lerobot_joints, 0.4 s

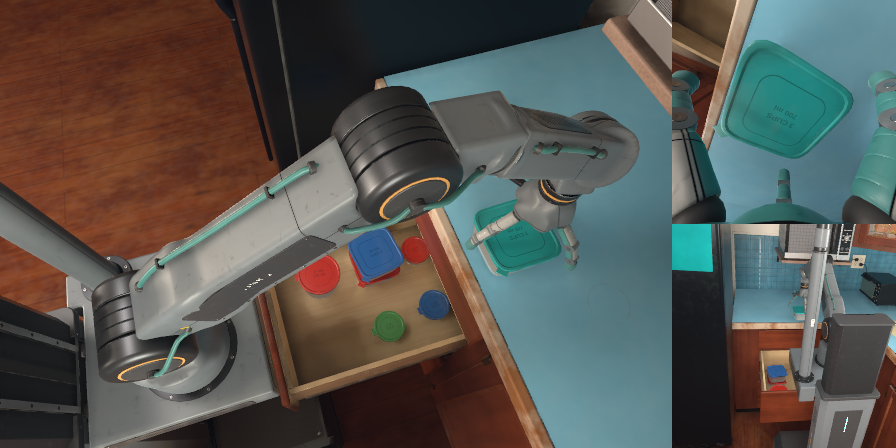R joints -2 50 70 -20 71 -17, 674 27 523, 0 0 -100, 100 0 0, 142, tips 0 -98 137, 84 48 137, -84 48 137. Torso joints 568. Camera 271 -193 1242, 11 42 -90, 96 -29 -2
{"j1.pos": -2.4, "j2.pos": 50.2, "j3.pos": 69.7, "j4.pos": -19.7, "j5.pos": 70.8, "j6.pos": -16.9, "grip.pos": 100, "thumb_x.pos": 0.0, "thumb_y.pos": -97.5, "thumb_z.pos": 137.0, "index_x.pos": 84.5, "index_y.pos": 48.5, "index_z.pos": 137.0, "middle_x.pos": -84.2, "middle_y.pos": 48.5, "middle_z.pos": 137.1, "t1.pos": 568.1}

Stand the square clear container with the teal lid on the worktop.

{"j1.pos": -2.4, "j2.pos": 39.2, "j3.pos": 78.8, "j4.pos": -20.4, "j5.pos": 73.1, "j6.pos": -17.7, "grip.pos": 100, "thumb_x.pos": 0.0, "thumb_y.pos": -97.2, "thumb_z.pos": 137.2, "index_x.pos": 84.3, "index_y.pos": 48.5, "index_z.pos": 137.1, "middle_x.pos": -85.1, "middle_y.pos": 48.9, "middle_z.pos": 136.4, "t1.pos": 568.2}
